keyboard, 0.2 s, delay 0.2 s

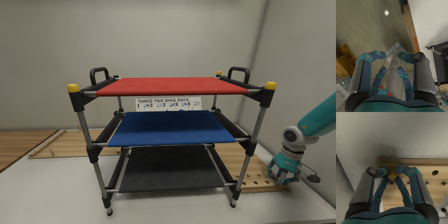R 463 461 374, 1 100 0, -75 1 66, 21, tips 0 -16 124, 18 0 123, 0 18 123, -18 0 123. L -353 -6 20, -17 98 -8, -44 0 90, 40, tips 0 27 123, 27 0 123, 0 -27 123, -26 0 123. Base. Head -26 23. Camera 497, 0 39 92, 100 0 0

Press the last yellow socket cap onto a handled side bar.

R> s1 x20 thumb 0 18 -20 index -21 0 -32 middle 0 -21 -32 ring 21 0 -32
